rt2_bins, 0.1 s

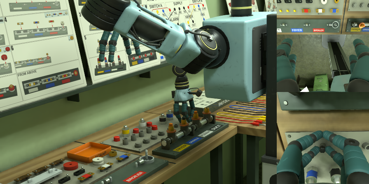R 459 -323 26, -10 0 -100, -1 100 0, 0, tips 19 -7 131, 19 7 130, -19 12 132, -19 -14 131. L 359 202 388, 0 0 -100, 0 -100 0, 112, tips 19 66 131, 19 -66 131, -19 -66 131, -19 66 131. Base. Camera -544 1279 597, 60 -77 -23, -79 -60 -5

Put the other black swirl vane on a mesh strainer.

0 128 128 129 128 128 128 255 128 128 128 128 128 128 128 128 128 128 128 128 128 128 128 128 128 128 0 128 128 128 128 128 128 128 128 128 128 128 128 128 128 128
